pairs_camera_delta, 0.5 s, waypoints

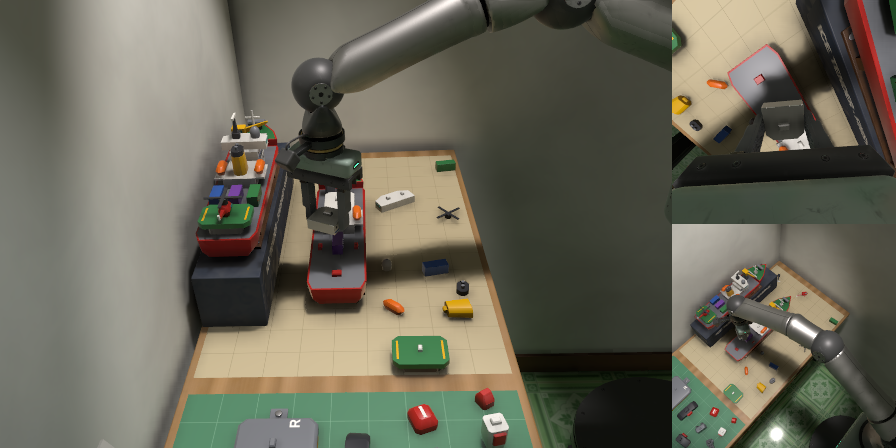R -14 -12 971, 5 83 55, -88 -22 42, 50. Camera 649, -6 -83 -55

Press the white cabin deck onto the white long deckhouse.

position x=+17 y=-66 z=+101 rotation rx=-1.1 ry=-18.2 rz=-12.2 grip=-5
